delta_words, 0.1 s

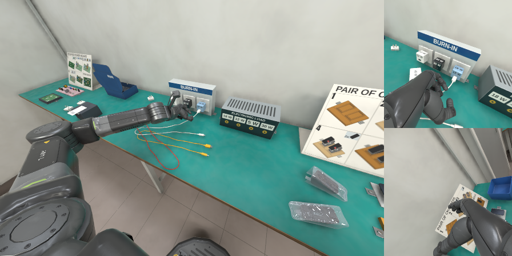R 485 75 205, 1 24 97, 98 18 -6, 96, tips 15 -12 123, 21 106 124, 4 106 125, -13 107 122, -28 104 102. L -22 411 535, 73 67 14, 21 -4 -98, 10, tips 18 -29 107, 17 -66 108, 6 -43 74, -10 -40 66, -21 -39 60. Base. Head 28 37. Camera 507, -4 68 73, 100 6 0

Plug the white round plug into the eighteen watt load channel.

R right 0 L left 4 down 10 near 12 cw 11 tipright 2 close 1t500500500i500500500m500500500r500500500l500500500 B500500500
